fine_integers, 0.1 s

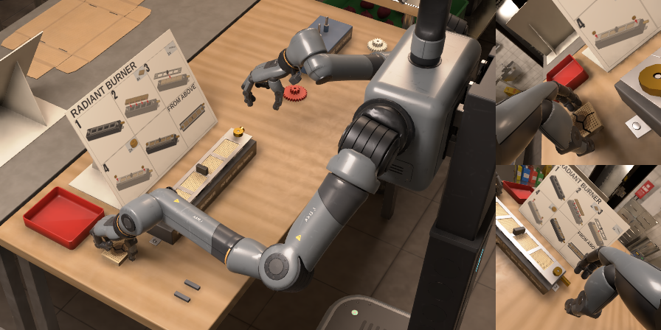R 467 -91 989, 1 0 -100, 99 15 1, 51, tips 16 13 123, 27 80 125, 6 80 124, -13 40 66. L 600 401 836, 1 0 -100, -100 9 -1, 66, tips 17 -5 124, 27 -88 125, 6 -88 124, -13 -40 67. Camera -265 1338 2277, 35 -64 -69, -88 -48 0
46698,-9123,98883,20360,23796,101,5055,1646,1306,12322,2658,8010,12461,560,8013,12448,-1309,4002,6638,59979,40082,83620,-21222,23119,-88,6591,1736,-523,12363,2728,-8767,12498,560,-8761,12419,-1309,-4012,6676

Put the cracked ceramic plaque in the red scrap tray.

46692,-9131,98885,20360,23796,101,5072,1698,1266,12394,2691,7988,12418,560,8063,12395,-1328,4000,6650,59969,40079,83624,-21219,23117,-85,5987,1636,-1023,12363,2728,-8367,12498,560,-8262,12519,-1319,-4010,6603
